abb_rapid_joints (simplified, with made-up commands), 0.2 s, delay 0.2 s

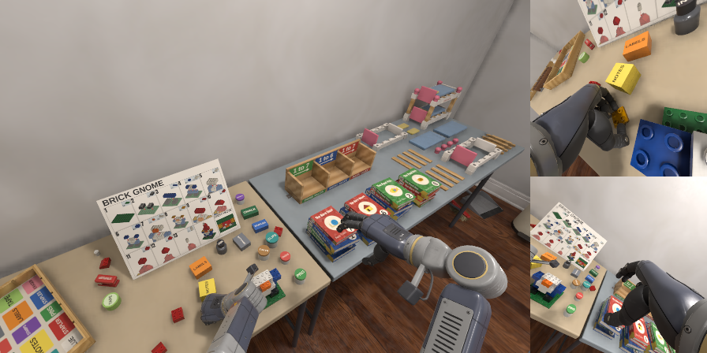R joints 25 5 17 116 54 -87 -53, 439 -280 335, 39 19 -90, 81 40 44, 75, tips 15 2 124, 24 91 125, 6 92 125, -10 40 66, -21 39 59. L joints -55 33 56 34 -75 -64 108, 467 76 -4, 0 0 -100, -43 -90 0, 16, tips 16 -23 107, 18 -65 108, 6 -44 69, -10 -40 61, -21 -39 56. Torso joints 742. Base. Camera 114 -15 852, 75 -12 -65, -15 -99 0
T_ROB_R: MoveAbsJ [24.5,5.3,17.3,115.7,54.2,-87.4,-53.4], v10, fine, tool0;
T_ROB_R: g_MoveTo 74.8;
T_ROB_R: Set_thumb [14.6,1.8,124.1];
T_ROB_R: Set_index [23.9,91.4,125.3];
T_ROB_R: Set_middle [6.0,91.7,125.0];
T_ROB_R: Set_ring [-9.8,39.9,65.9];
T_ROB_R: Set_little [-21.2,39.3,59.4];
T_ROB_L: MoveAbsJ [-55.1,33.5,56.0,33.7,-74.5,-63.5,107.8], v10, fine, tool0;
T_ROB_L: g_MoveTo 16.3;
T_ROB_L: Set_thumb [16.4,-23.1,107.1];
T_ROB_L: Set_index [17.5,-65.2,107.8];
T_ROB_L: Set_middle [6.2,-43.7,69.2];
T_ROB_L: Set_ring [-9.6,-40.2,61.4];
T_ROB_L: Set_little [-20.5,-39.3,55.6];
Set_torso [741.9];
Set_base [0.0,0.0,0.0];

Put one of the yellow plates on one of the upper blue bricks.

T_ROB_R: MoveAbsJ [24.5,5.3,17.3,115.8,54.2,-87.4,-53.4], v10, fine, tool0;
T_ROB_R: g_MoveTo 74.4;
T_ROB_R: Set_thumb [14.5,2.0,124.1];
T_ROB_R: Set_index [23.9,91.8,125.2];
T_ROB_R: Set_middle [6.0,92.3,124.9];
T_ROB_R: Set_ring [-9.8,39.9,65.7];
T_ROB_R: Set_little [-20.9,39.3,59.1];
T_ROB_L: MoveAbsJ [-57.3,32.6,56.8,37.4,-72.7,-64.7,105.3], v80, fine, tool0;
T_ROB_L: g_MoveTo 1.4;
T_ROB_L: Set_thumb [16.6,-29.3,104.5];
T_ROB_L: Set_index [19.2,-53.8,103.4];
T_ROB_L: Set_middle [6.2,-43.7,64.8];
T_ROB_L: Set_ring [-9.6,-40.7,58.1];
T_ROB_L: Set_little [-20.7,-39.8,53.3];
Set_base [0.1,0.1,0.0];
